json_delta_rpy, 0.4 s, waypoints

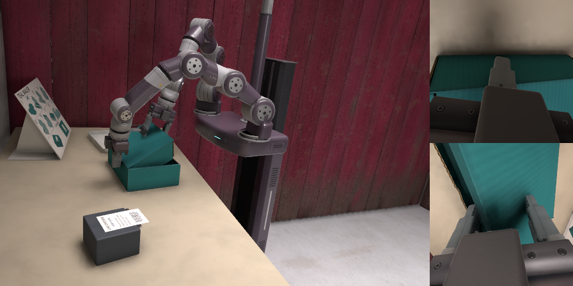R 387 -33 150, 31 -1 -95, 95 -4 31, 68. L 550 40 74, -1 -28 -96, -5 -96 28, 0. Base. Camera 859 1165 551, -51 -80 -30, -86 50 11

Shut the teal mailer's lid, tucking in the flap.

{"right": {"position": {"x": 6.8, "y": 1.8, "z": -20.0}, "rotation": {"roll": 0.1, "pitch": 0.1, "yaw": 0.2}, "grip": 0.76}, "left": {"position": {"x": -0.5, "y": 0.8, "z": 0.1}}, "base": {"forward": -0.3, "left": -0.8, "turn_left": 0.0}}
